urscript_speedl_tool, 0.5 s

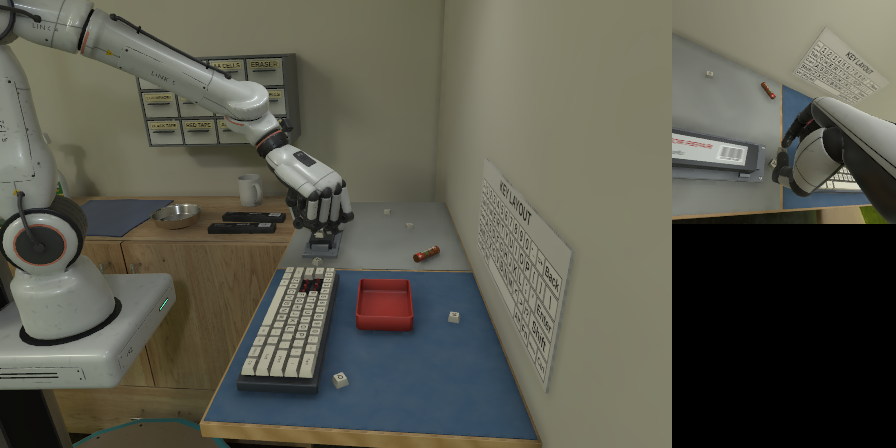R -43 351 817, 1 100 3, 90 0 -44, 1, tips 24 50 155, 26 81 157, 9 63 90, -14 60 80, -31 60 72. Base. Camera 412, -1 37 93, 100 4 0

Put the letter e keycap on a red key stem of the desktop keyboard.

speedl(in_tool([-0.144, 0.076, 0.000, -0.01, -0.01, 1.28]), a=5)
rq_move(254)
set_thumb([0.000, 0.000, 0.000])
set_index([0.000, 0.000, 0.000])
set_middle([0.000, 0.000, 0.000])
set_ring([0.000, 0.000, 0.000])
set_little([0.000, 0.000, 0.000])
set_base([0.000, 0.000, 0.000])
